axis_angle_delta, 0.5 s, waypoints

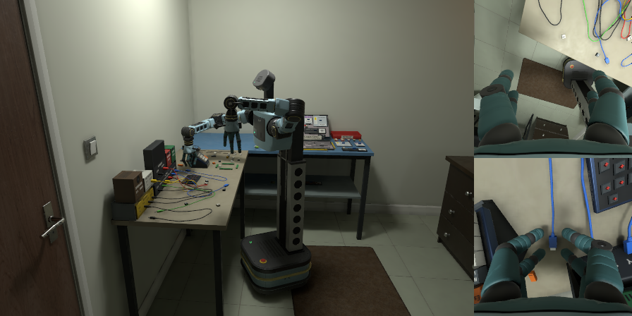R 525 -249 857, -1 1 -100, 75 67 0, 25, tips 18 -21 131, 19 21 131, -19 20 131, -19 -20 131. L 412 362 1132, 0 0 -100, -1 -100 0, 112, tips 19 66 131, 19 -66 131, -19 -66 131, -19 66 131. Base. Camera 866 1882 1600, -29 -91 -31, -95 30 -1

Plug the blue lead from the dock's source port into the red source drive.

right position: 0.0 0.0 -4.4; rotation: -0.50 -0.40 -0.77 1.8; gripper: 2.5; thumb: 0.0 0.0 0.0; index: 0.0 0.0 0.0; middle: 0.0 0.0 0.0; ring: 0.0 0.0 0.0
left position: 0.0 0.0 0.0
base: 0.0 0.0 0.0
